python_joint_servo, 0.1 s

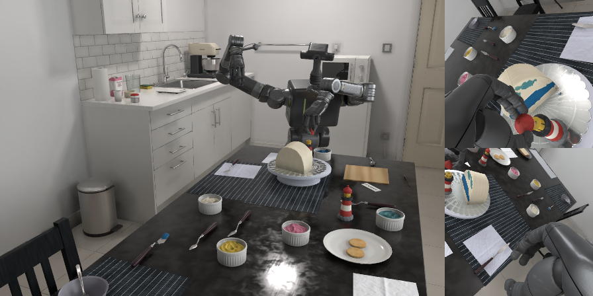R joints 49 118 7 101 119 -90 12, 333 -450 395, 0 0 -100, 100 1 0, 27, tips 15 26 125, 24 68 125, 6 68 125, -10 40 66, -21 39 59. L joints 116 -5 -83 50 94 -66 4, 622 -153 211, 0 1 -100, -61 79 0, 23, tips 15 -26 124, 23 -63 125, 6 -64 125, -10 -43 56, -22 -42 51. Torso joints 148. Base. Camera 2330 -579 664, -96 2 -29, 2 100 -2
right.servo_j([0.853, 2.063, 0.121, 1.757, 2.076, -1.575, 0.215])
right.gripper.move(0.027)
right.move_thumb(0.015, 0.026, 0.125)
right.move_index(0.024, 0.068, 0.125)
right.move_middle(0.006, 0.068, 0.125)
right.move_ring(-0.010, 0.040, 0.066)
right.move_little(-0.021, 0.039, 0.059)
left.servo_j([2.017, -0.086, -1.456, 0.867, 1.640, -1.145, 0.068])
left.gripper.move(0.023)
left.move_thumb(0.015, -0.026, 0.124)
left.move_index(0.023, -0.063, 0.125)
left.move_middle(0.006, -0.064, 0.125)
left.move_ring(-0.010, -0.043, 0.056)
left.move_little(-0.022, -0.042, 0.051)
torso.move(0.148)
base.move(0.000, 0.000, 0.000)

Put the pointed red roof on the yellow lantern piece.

right.servo_j([0.851, 2.064, 0.122, 1.757, 2.076, -1.573, 0.216])
right.move_thumb(0.015, 0.025, 0.125)
right.move_middle(0.006, 0.067, 0.125)
right.move_ring(-0.010, 0.040, 0.065)
left.servo_j([2.002, -0.092, -1.462, 0.877, 1.625, -1.127, 0.085])
left.gripper.move(0.008)
left.move_thumb(0.016, -0.034, 0.123)
left.move_index(0.023, -0.060, 0.125)
left.move_middle(0.006, -0.060, 0.124)
left.move_little(-0.021, -0.041, 0.052)
